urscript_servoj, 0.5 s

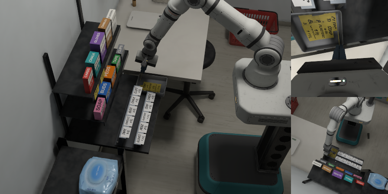R joints 16 54 100 0 13 80, 626 -162 63, 21 -6 -98, 97 -10 21, 0. Torso joints 585. Camera 487 1201 1446, 6 -65 -76, -100 -9 0
servoj([0.2791, 0.9458, 1.7493, 0.0039, 0.2271, 1.3897])
rq_move(255)
set_torso([0.585])

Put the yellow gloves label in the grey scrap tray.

servoj([0.2829, 0.9637, 1.7205, 0.0494, 0.2657, 1.3510])
rq_move(254)
